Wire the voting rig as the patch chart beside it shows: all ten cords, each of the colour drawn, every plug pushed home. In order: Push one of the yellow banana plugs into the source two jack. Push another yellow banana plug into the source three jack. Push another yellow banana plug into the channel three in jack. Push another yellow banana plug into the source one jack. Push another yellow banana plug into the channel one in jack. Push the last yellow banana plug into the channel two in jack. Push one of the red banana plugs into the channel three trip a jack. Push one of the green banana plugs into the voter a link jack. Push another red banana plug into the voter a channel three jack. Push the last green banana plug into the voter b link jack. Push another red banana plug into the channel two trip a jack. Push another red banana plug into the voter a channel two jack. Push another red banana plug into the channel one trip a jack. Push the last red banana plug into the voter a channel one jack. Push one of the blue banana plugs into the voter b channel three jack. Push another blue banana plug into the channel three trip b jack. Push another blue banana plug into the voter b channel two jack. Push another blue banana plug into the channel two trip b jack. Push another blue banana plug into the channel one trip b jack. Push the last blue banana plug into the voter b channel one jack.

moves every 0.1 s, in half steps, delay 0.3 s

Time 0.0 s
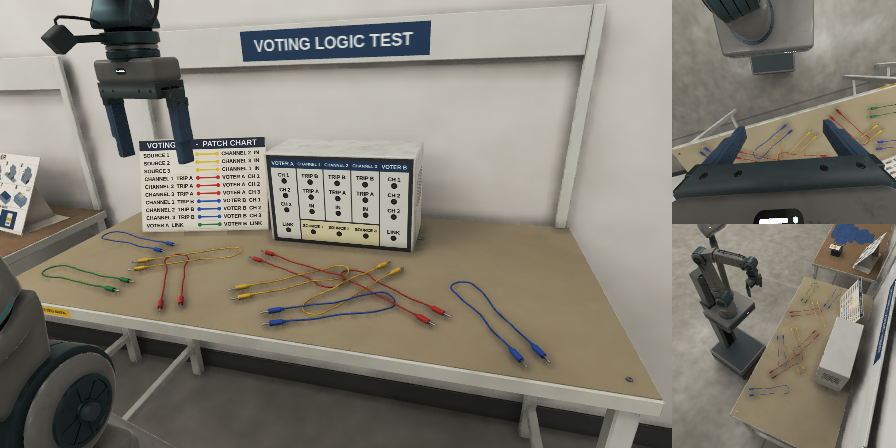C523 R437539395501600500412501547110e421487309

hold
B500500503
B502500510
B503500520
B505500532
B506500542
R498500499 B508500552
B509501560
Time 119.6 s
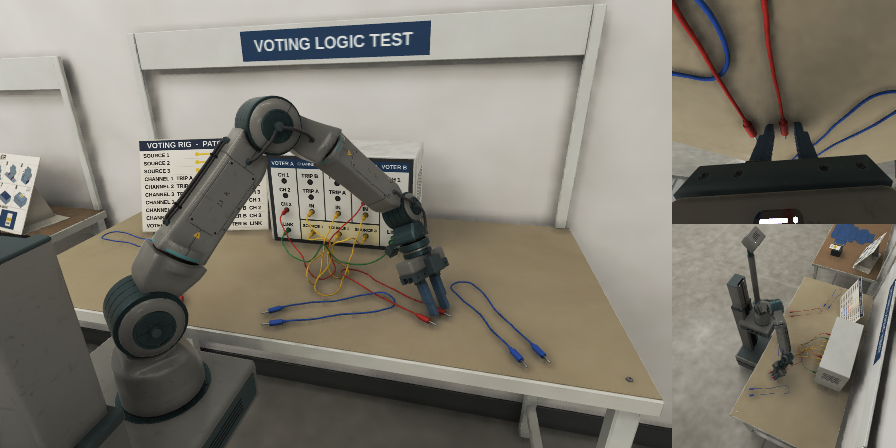C523 R553640442532586462576500565027e470536436

hold
hold
R502498501
R501474503
R493446510500494500500
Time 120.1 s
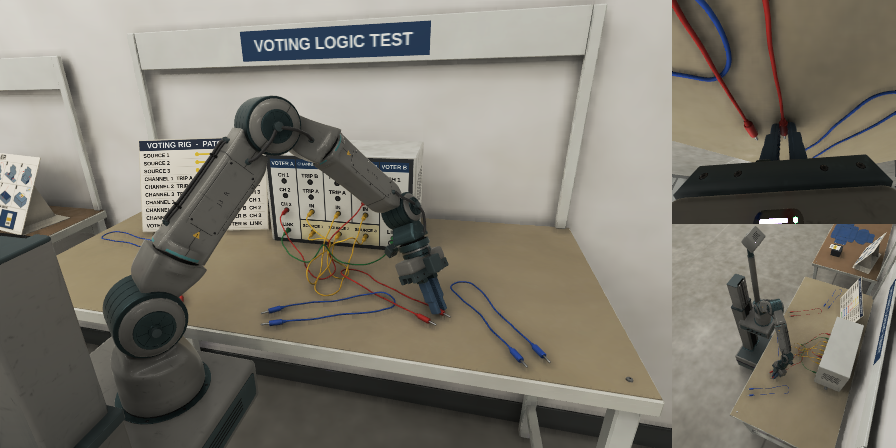C523 R553640442533586461576500565010e470536436

R481426520500484500500
R467428535500468500500
R455440549500454500500
R446452560500444500500e438454463
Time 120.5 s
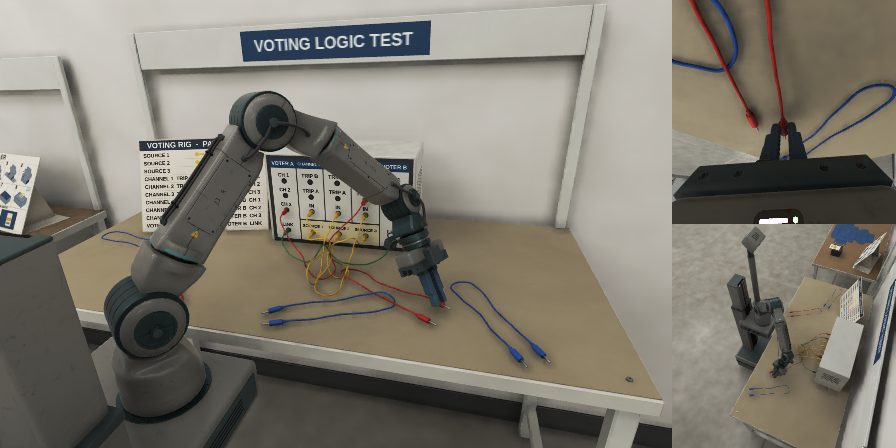C523 R551632444534586463573500568010e466531433

R442460563500440500500
R442466563500438500500
R442468563500438500500
R442470563500440500500
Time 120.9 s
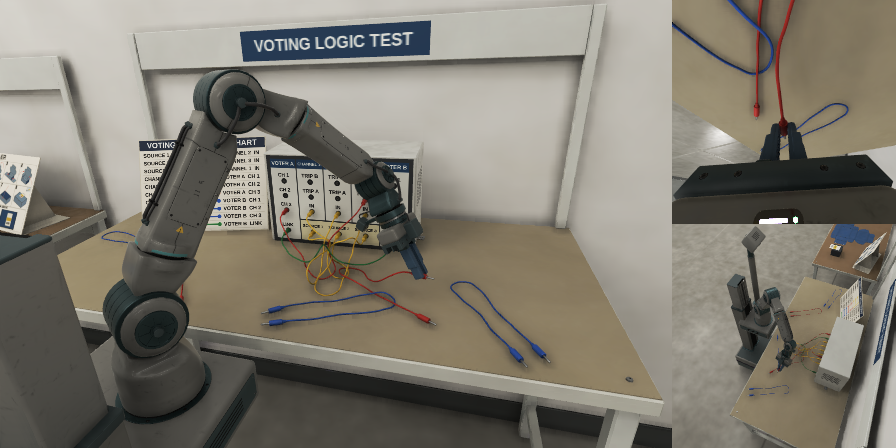C523 R541621454545586477545500590010e454522426

R442470563502440501500
R442470563502440501500
R442472563500438500500
R441474565500438500500
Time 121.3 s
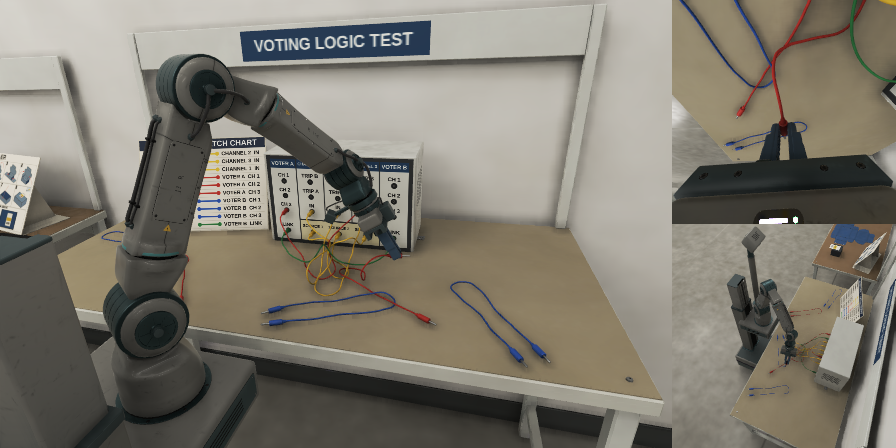C523 R529615467550586498504500600010e444516420

R442476563500438500500
R442476563502440501500
R442478563502440501500
R441480565500438500500
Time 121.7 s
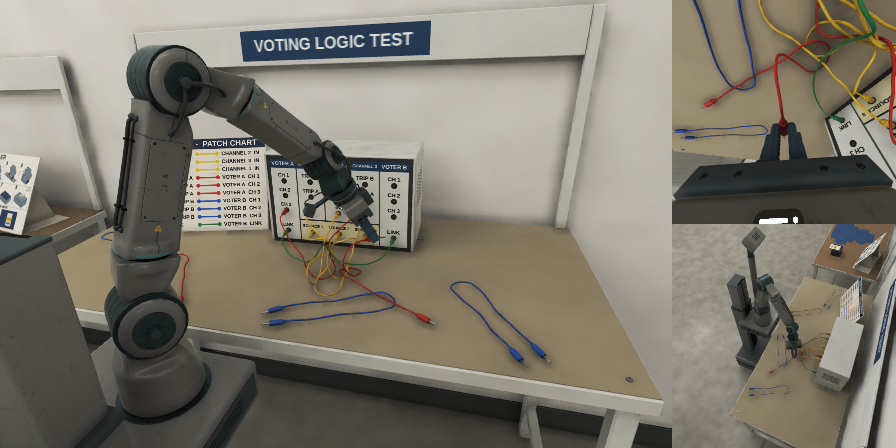C523 R517610479547586519462501592010e437514414

R441480565500438500500
R439482564500438500500
R439482564500438500500
R448486568500442500500
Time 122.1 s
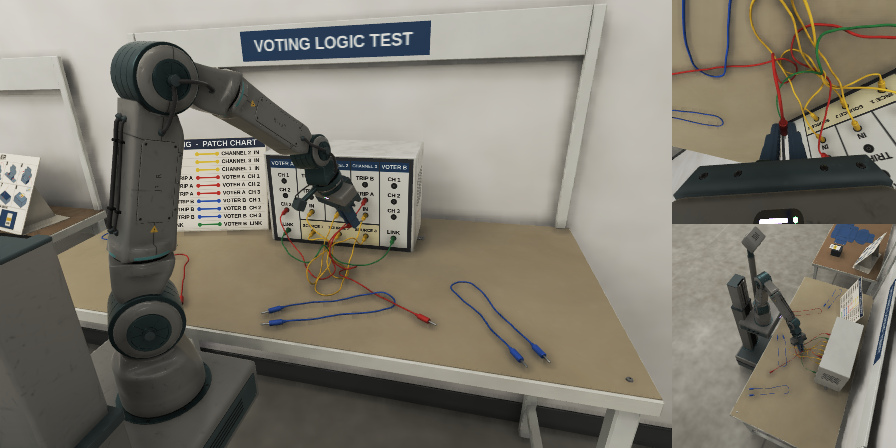C523 R505605492535586536428500569010e435513411

R460492576502448501500e548512511
R477500578502462501500e559518520
R498508571500480500500
R506510555
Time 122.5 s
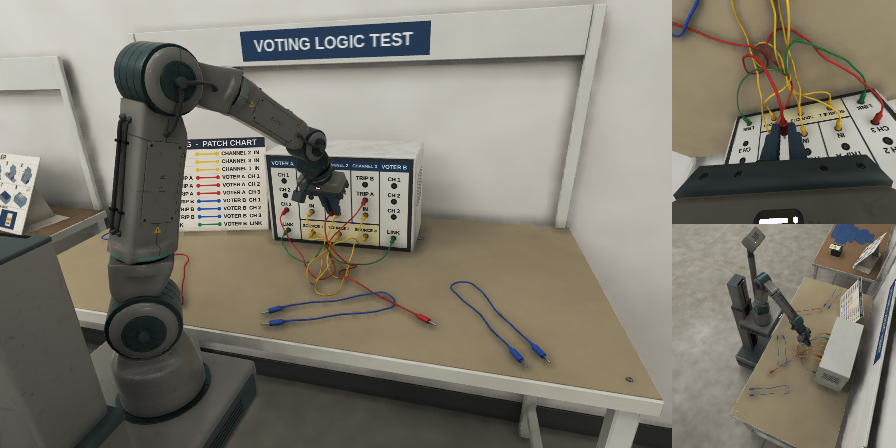C523 R495603505518587547407500536010e439514412

R507508535
R505502516
hold
hold
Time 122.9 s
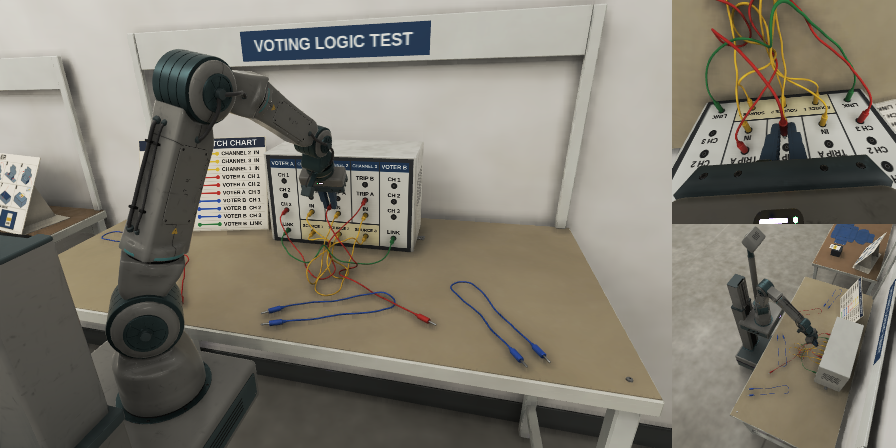C523 R495604517514587548404500527010e448517418

R500500500
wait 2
R504500511500498500500
R506498523499498502500
R509498531497498501500
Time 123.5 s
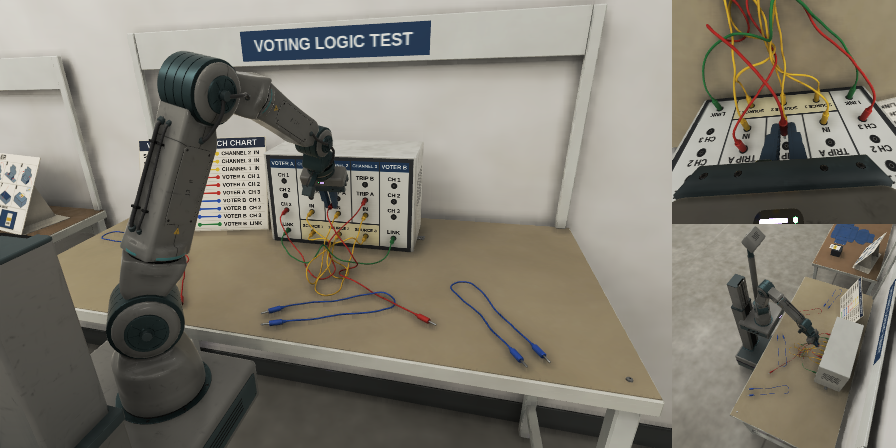C523 R495604517514587548404500527010e448518418

R507500530
R506500523
R507502521
R507500521
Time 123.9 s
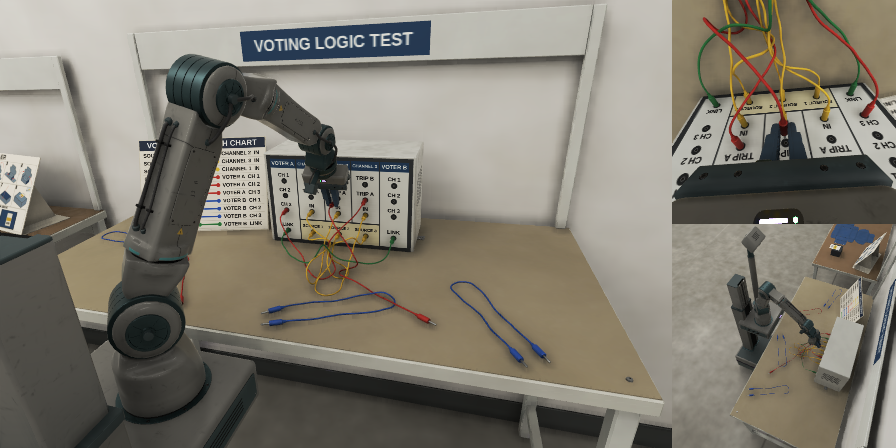C523 R496604522513587547403500526010e451520422

R505502521
R506500523
R507500526
R506500523
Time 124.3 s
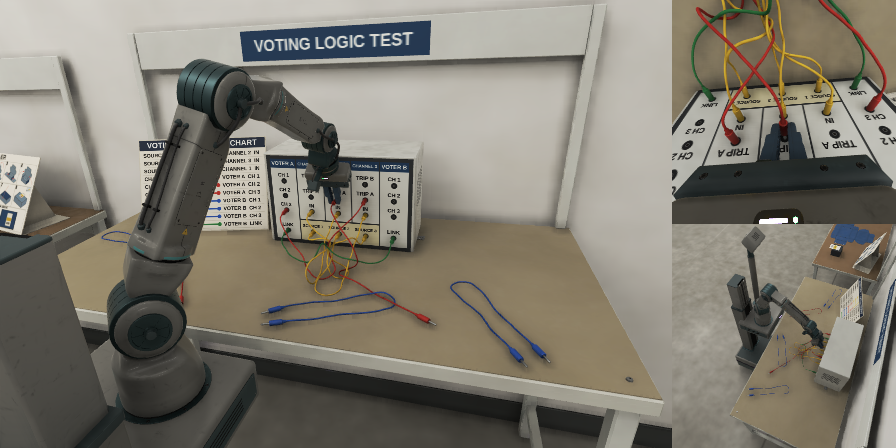C523 R497604526513587547403500526010e453522425

R507500526
hold
R504500515
R503500508
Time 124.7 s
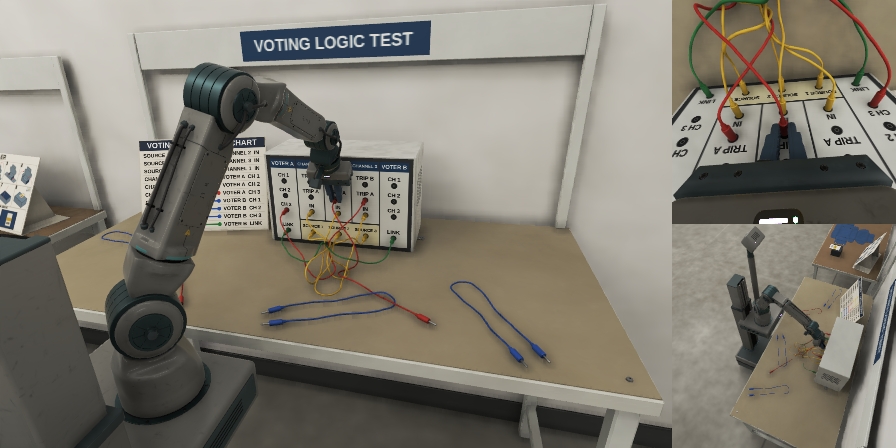C523 R498604529513588546404500526010e455523428

R500500500
R499500497
hold
hold
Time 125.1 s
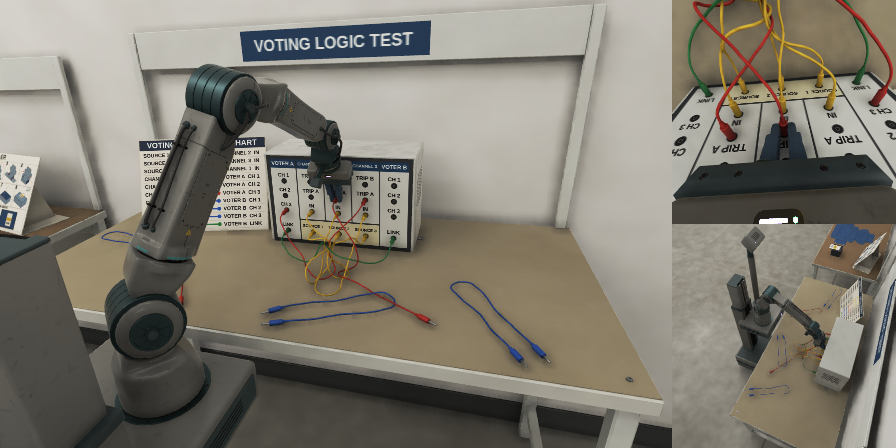C523 R498604529513588546404500526010e455523427

R498500499500498500517
hold
hold
hold
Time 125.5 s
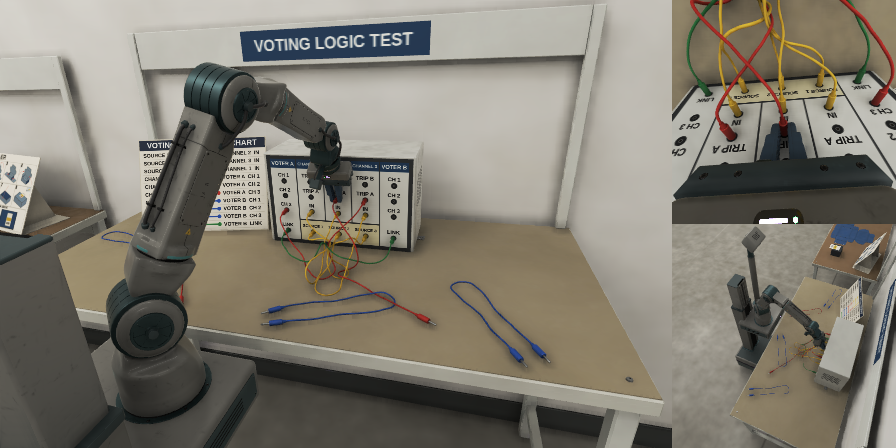C523 R498604529513587547404501526010e454522427

R500496496
R494482481
R490466462500504500500
R495458437500512500500
